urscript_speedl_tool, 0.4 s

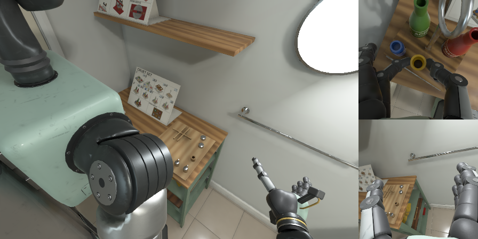R 322 458 258, 32 21 92, 90 25 -37, 126, tips 0 -75 145, 23 74 147, 0 74 147, -23 74 147. L -544 732 956, 22 79 58, 93 2 -38, 22, tips 0 20 144, 23 -78 145, 0 -19 146, -23 -87 141. Base. Camera 851, 3 68 73, 100 -4 0

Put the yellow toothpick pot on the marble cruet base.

speedl(in_tool([0.000, 0.000, 0.000, 0.00, 0.00, 0.00]), a=5) # right
rq_move(0) # right
set_thumb([0.000, 0.000, 0.000]) # right
set_index([0.000, 0.000, 0.000]) # right
set_middle([0.000, 0.000, 0.000]) # right
set_ring([0.000, 0.000, 0.000]) # right
speedl(in_tool([-0.007, 0.007, 0.011, 0.00, 0.00, 0.00]), a=5) # left
rq_move(241) # left
set_thumb([0.000, 0.000, 0.000]) # left
set_index([0.000, 0.000, 0.000]) # left
set_middle([0.000, 0.000, 0.000]) # left
set_ring([0.000, 0.000, 0.000]) # left
set_base([0.000, 0.000, 0.000])
